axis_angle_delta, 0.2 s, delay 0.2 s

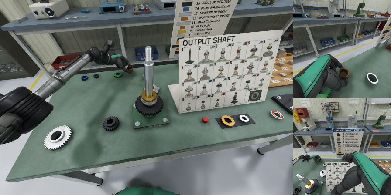R 502 -258 461, 0 61 -79, 100 0 0, 96, tips 15 -12 123, 21 106 124, 4 106 125, -13 107 122, -28 104 102. L 755 187 39, 0 -62 -79, -100 -1 0, 16, tips 15 -25 124, 16 -69 125, 6 -44 64, -10 -41 57, -22 -41 52. Base. Camera 193 10 431, 66 9 -75, 11 -99 -3

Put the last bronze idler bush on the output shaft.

right position: -0.1 0.0 0.0; thumb: 0.0 0.0 0.0
left position: -5.1 -2.2 7.4; rotation: 0.02 -0.02 -1.00 4.8; gripper: 0.2; thumb: 0.2 -2.2 -0.7; index: 0.3 2.2 -0.7; middle: 0.0 -0.1 -0.2; ring: -0.1 -0.1 0.0; little: 0.0 0.0 0.0
base: 0.0 0.0 0.0
